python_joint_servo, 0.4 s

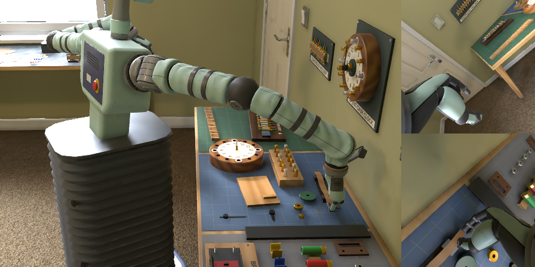R joints 69 83 -113 39 -56 74 -125, 419 -675 32, 33 55 -77, -39 -66 -64, 16, tips 13 25 104, 18 53 105, 4 54 105. L joints -41 70 60 134 116 -80 21, 301 419 203, 0 1 -100, -94 34 0, 26, tips 13 -12 104, 13 -66 105, 5 -36 62. Torso joints 223. Base. Camera -437 -1441 753, 44 79 -42, 87 -49 -1
right.servo_j([1.210, 1.454, -1.976, 0.687, -0.971, 1.289, -2.178])
right.gripper.move(0.016)
right.move_thumb(0.013, 0.025, 0.104)
right.move_index(0.018, 0.053, 0.105)
right.move_middle(0.004, 0.054, 0.105)
left.servo_j([-0.711, 1.220, 1.046, 2.336, 2.029, -1.397, 0.365])
left.gripper.move(0.026)
left.move_thumb(0.013, -0.012, 0.104)
left.move_index(0.013, -0.066, 0.105)
left.move_middle(0.005, -0.036, 0.062)
torso.move(0.223)
base.move(0.000, 0.000, 0.000)

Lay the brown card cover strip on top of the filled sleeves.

right.servo_j([1.188, 1.434, -1.965, 0.684, -0.957, 1.265, -2.164])
right.gripper.move(0.015)
right.move_thumb(0.013, 0.026, 0.104)
right.move_index(0.018, 0.054, 0.105)
left.gripper.move(0.027)
